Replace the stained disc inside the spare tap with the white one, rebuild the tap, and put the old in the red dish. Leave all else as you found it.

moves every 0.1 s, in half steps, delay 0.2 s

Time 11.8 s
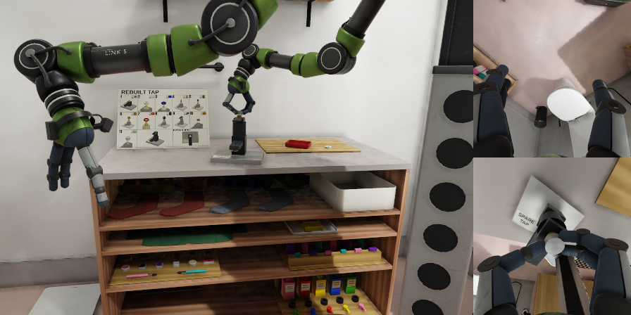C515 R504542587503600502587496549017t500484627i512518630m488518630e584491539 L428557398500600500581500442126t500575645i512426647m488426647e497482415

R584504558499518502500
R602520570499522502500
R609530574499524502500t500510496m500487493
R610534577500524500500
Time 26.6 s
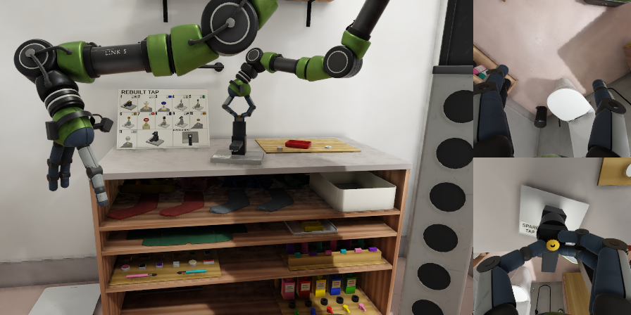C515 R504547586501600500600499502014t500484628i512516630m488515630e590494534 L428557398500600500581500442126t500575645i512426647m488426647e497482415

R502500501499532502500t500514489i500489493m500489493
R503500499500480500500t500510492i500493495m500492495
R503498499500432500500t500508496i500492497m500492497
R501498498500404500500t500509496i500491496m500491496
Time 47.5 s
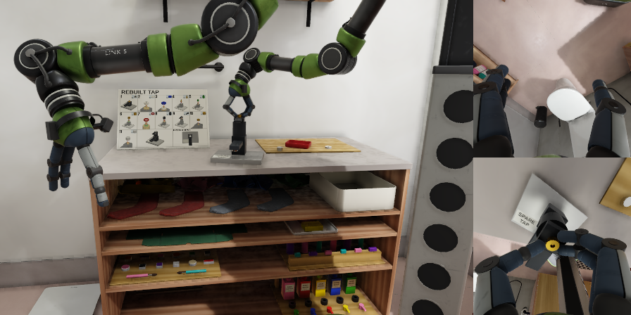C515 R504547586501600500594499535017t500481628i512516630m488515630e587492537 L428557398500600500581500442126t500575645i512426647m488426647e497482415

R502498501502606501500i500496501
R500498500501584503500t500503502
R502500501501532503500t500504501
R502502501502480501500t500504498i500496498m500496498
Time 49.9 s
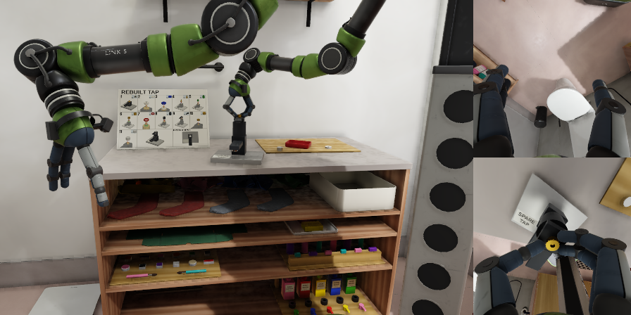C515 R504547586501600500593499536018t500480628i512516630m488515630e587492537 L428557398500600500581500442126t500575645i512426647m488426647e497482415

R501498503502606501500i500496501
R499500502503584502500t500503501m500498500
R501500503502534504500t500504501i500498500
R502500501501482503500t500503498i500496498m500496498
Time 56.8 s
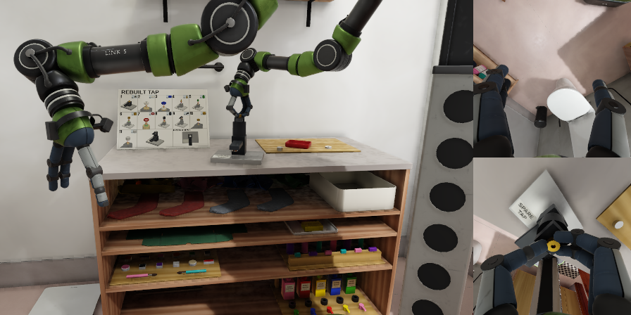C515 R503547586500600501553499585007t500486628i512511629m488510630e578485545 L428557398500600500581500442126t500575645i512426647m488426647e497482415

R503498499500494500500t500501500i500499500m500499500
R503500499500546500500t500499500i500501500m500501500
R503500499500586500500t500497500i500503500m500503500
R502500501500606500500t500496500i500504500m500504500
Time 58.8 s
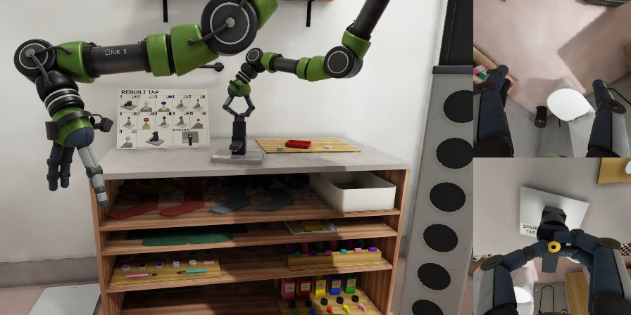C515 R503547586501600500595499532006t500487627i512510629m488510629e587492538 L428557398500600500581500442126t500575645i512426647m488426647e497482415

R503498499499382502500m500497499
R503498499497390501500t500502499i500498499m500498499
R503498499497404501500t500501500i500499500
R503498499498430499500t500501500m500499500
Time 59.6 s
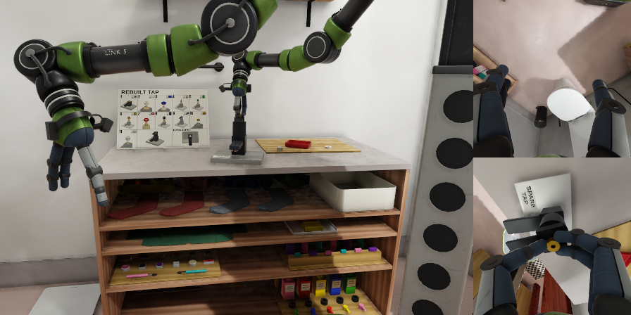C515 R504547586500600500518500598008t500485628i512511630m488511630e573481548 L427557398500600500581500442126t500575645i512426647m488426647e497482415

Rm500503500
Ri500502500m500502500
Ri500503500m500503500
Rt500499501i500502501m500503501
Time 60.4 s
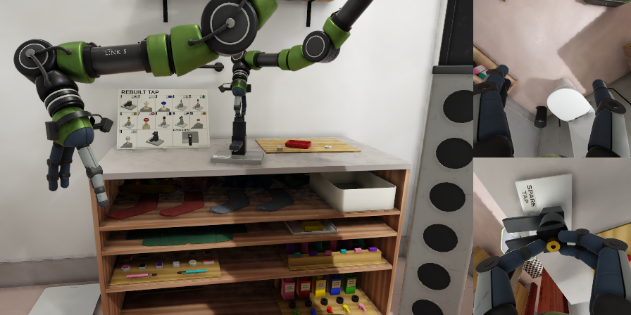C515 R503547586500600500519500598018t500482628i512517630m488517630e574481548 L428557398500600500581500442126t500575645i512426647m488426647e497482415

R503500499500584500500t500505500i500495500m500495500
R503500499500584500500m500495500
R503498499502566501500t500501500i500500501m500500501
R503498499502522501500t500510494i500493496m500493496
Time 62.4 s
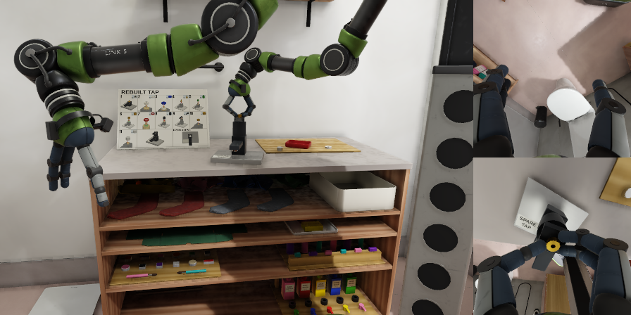C515 R504547586501600500597499525016t500483628i512517629m488516629e589494535 L428557398500600500581500442126t500575645i512426647m488426647e497482415

R500498500502582501500m500496501
R502500501502550501500t500501499i500500499m500500499
R503500499499514502500t500505496i500498498m500498498
R503500499500478500500t500504496
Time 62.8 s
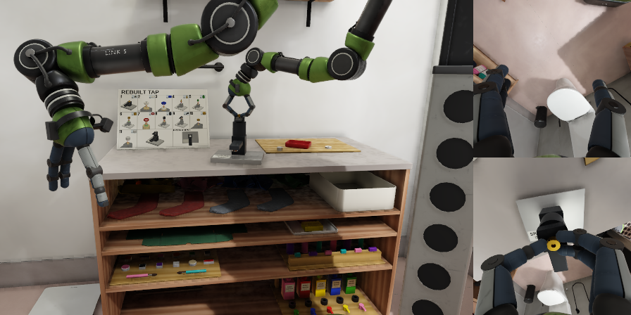C515 R503546586500600500595500469010t500486630i512513630m488513630e591495531 L428557398500600500581500442126t500575645i512426647m488426647e497482415

R503500499500446500500t500505496i500496498m500497498
R503498499500416500500t500507496i500494497m500495497
R503498499500396500500t500507496i500494497m500494497
R503498499499384502500i500494497
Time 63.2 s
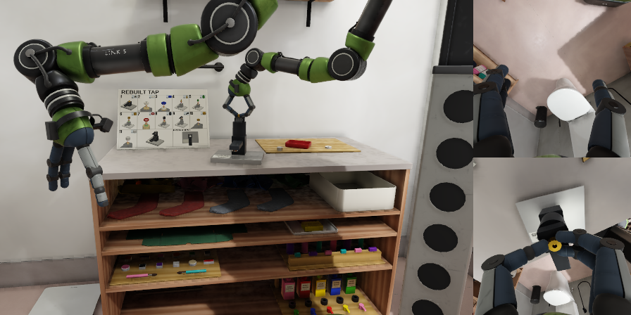C515 R503547586501600500598499482007t500488627i512513629m488513628e590495532 L428557398500600500581500442126t500575645i512426647m488426647e497482415

R503498499499378502500t500508496i500492497m500494498
R504496501499376502500
R504496501499380502500t500507497i500493498m500498500
R504496501497394501500t500504499i500495498m500502502
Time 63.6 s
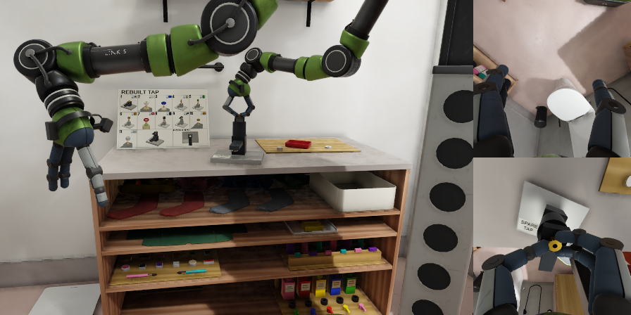C515 R503547586501600501589499546004t500489626i512513629m488508627e585491539 L428557398500600500581500442126t500575645i512426647m488426647e497482415

R503496502497410501500t500503499m500504502
R503496502497428501500t500502499i500495497m500504502
R502496501498440499500t500502499i500495498
R503494499498448499500
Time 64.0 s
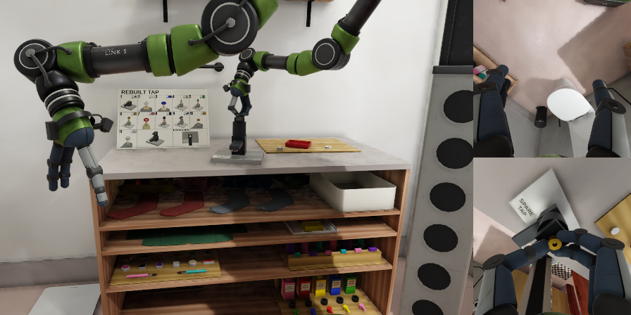C515 R504546585500600501548500588006t500488628i512515631m488509628e578485545 L428557398500600500581500442126t500575645i512426647m488426647e497482415

R502492501498454499500i500495498
R503492502500468500500
hold
hold
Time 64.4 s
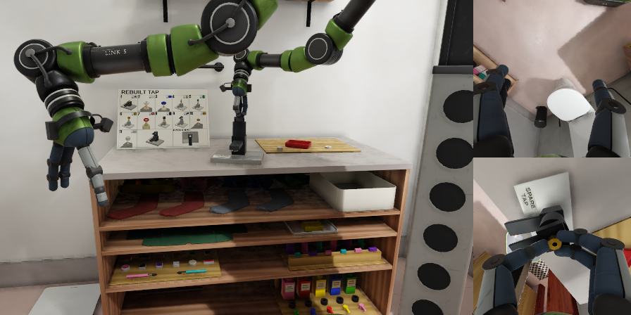C515 R504546585499600500520501598007t500488628i512514631m488510629e574481548 L428557398500600500581500442126t500575645i512426647m488426647e497482415

hold
R503494499t500502499
R503488499500506500500i500496498
R506484499500510500500
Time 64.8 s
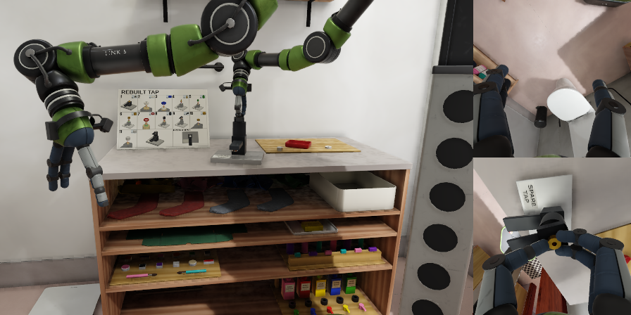C515 R504546586500600500516500599007t500488628i512514630m488511629e574481548 L428557398500600500581500442126t500575645i512426647m488426647e497482415

R517478504500512500500
R534480506500514500500
R563502510498518499500
R589530513498524499500
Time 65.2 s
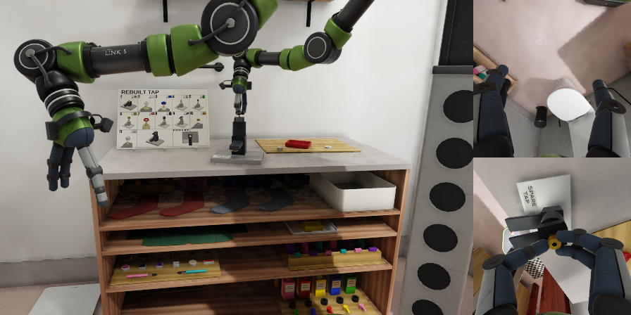C515 R505543586500600500521500598007t500488628i512514630m488511630e576483547 L427557398501600500581500442126t500575645i512426647m488426647e497482415

R609556517498528499500
R615566518500530500500
R617570519500530500500
R617572519500530500500
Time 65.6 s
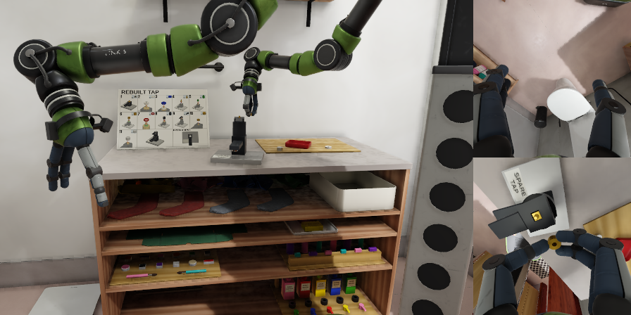C515 R519548588500600499534501594007t500488628i512514630m488511630e588491543 L428557398500600500581500442126t500575645i512426647m488426647e497482415

R615574518500530500500
R612576516500530500500
R604574516500528500500i500497499m500499499
R594572514500524500500
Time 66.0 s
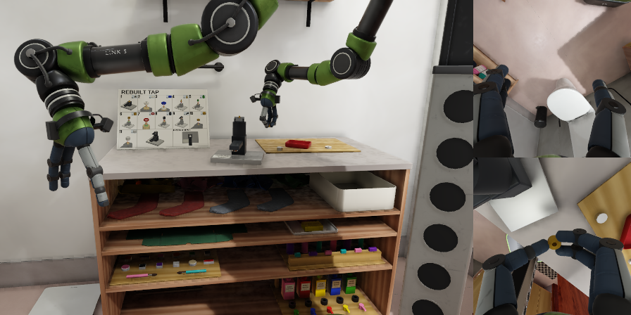C515 R538560591500600499550501587007t500488628i512514630m488511630e600496538 L428557398500600500581500442126t500575645i512426647m488426647e497482415

R581568512500520500500
R566568510500516500500
R546572506500512500500
R530576505
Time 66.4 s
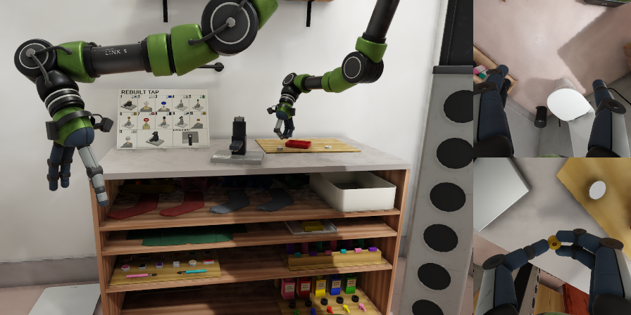C515 R553572594499600499561502579007t500488628i512514631m488511629e606498535 L428557398500600500581500442126t500575645i512426647m488426647e497482415

R515570503502504501500
R506556502
R503540499
R503526499i500497499
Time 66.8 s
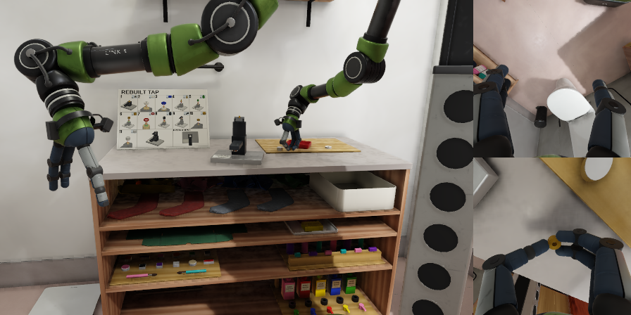C515 R557585595499600499565502576007t500488628i512514631m488511629e606497538 L428557398500600500581500442126t500575645i512426647m488426647e497482415

R503516499t500501500i500499500
Rt500499500i500501500m500501500
Rt500498500i500502500m500502500
Rt500496500i500504500m500504500
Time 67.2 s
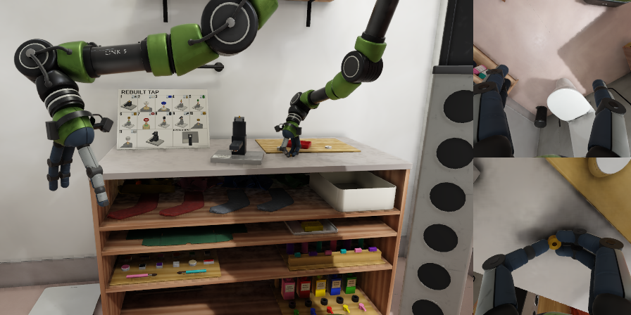C515 R557589595499600499565501576008t500488628i512514631m488511629e605497539 L428557398500600500581500442126t500575645i512426647m488426647e497482415

Rt500495500i500505500m500505500
Ri500505500
Rt500496501i500505501
Rt500497501
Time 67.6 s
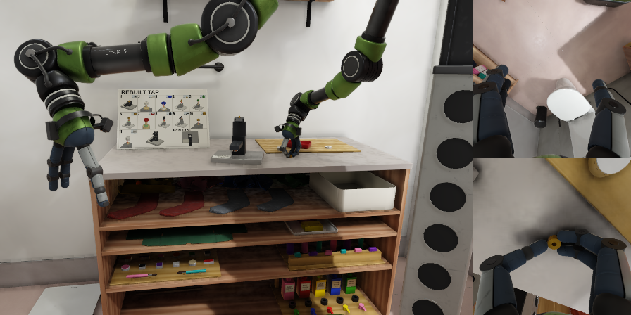C515 R557589595499600499565501576015t500484628i512517630m488516629e605497539 L428557398500600500581500442126t500575645i512426647m488426647e497482415

R503494499t500497501i500503501
R503482499
R501454498
R500420500i500499500m500501500
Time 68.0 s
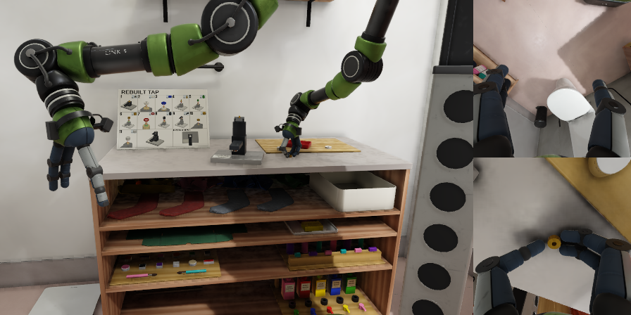C515 R557589595499600499565501576021t500481628i512521631m488517629e605497539 L428557398500600500581500442126t500575645i512426647m488426647e497482415

R497392498500502500500t500500501i500498500m500501501
R491372496500508500500m500502501
R474366495498516499500t500491501i500508500m500511501
R455368492498526499500t500488500i500511500m500512501
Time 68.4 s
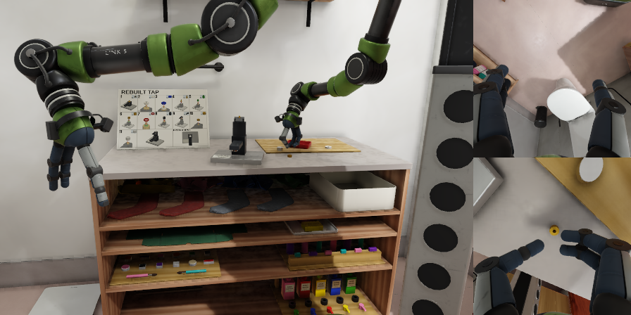C515 R557573595499600499566501575021t500480629i512520631m488518630e608499533 L428557398500600500581500442126t500575645i512426647m488426647e497482415

R437382490498534499500m500510500
R423402485500542500500m500505500
R416422485500546500500
R412440485500550500500
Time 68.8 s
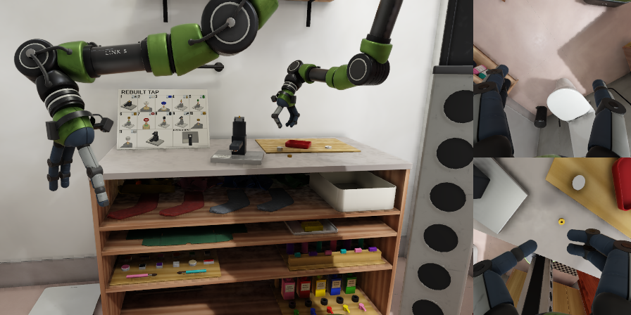C515 R547553593500600499578501562044t500469629i512530631m488530631e607499531 L428557398500600500581500442126t500575645i512426647m488426647e497482415

R412454485500550500500
R412464485500550500500
R412470485499550502500
R412474485501550503500
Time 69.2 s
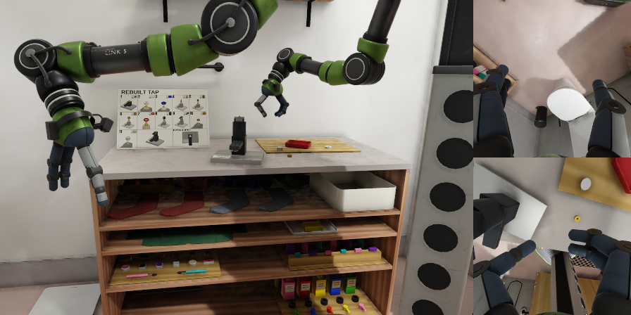C515 R532545591500600500593500538045t500468629i512531631m488530631e603499531 L428557398500600500581500442126t500575645i512426647m488426647e497482415

R412478485501550503500
R412478485502550501500
R413482486502548501500
R416492485500548500500
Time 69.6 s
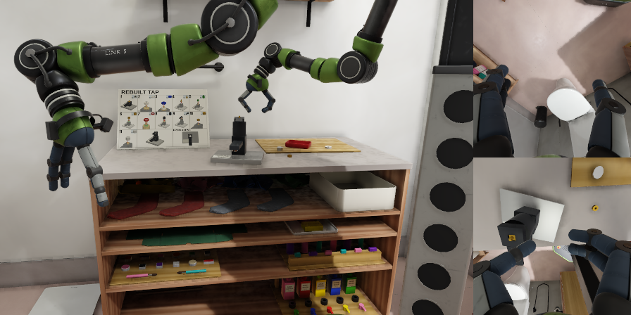C515 R517541588500600500600500509045t500468629i512531631m488530631e597497531 L428557398500600500581500442126t500575645i512426647m488426647e497482415

R431506488500540500500
R455520492502526501500
R479524496501514503500
hold
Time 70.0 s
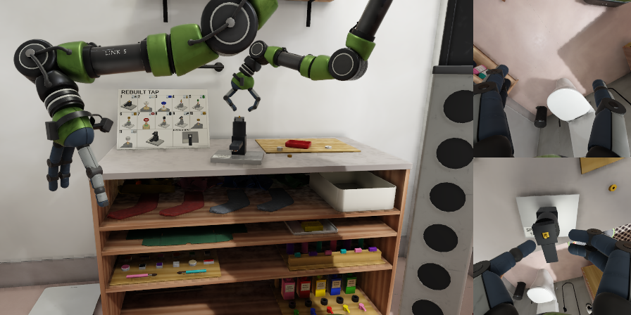C515 R505541586501600500599499486045t500468629i512531631m488530631e591495532 L427557398500600500581500442126t500575645i512426647m488426647e497482415

hold
hold
hold
hold
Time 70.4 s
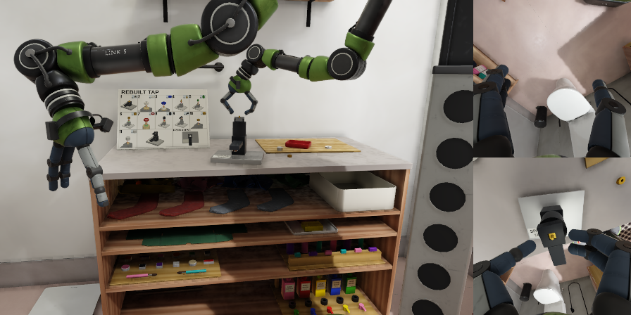C515 R504543586500600500599500483045t500468629i512531631m488530631e591495532 L428557398500600500581500442126t500575645i512426647m488426647e497482415

R502500501
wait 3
R504506501500494500500
R503514502500488500500
R503524502500482500500
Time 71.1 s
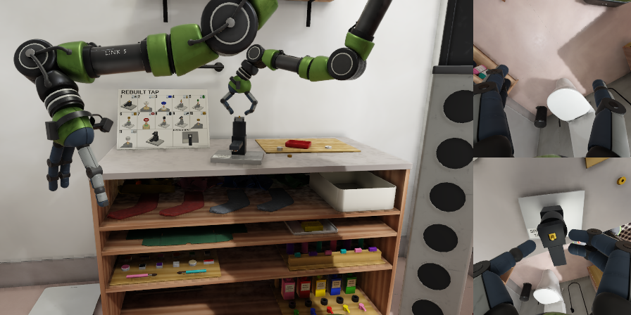C515 R504544586500600500599500484045t500468629i512531631m488530631e591495532 L428557398500600500581500442126t500575645i512426647m488426647e497482415

R502528501500480500500
R502526501500484500500
R502520501t500504500i500496500m500496500
R502512501t500505500i500495500m500495500
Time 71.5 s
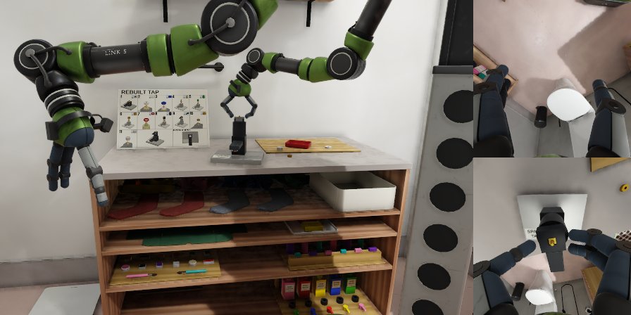C515 R504548586500600500600500494045t500468629i512531631m488530631e590495533 L428557398500600500581500442126t500575645i512426647m488426647e497482415

R503508499t500505500i500495500m500495500
Rt500501500i500500499m500499500
Rt500502499i500498499m500498499
Rt500506497i500496498m500496498
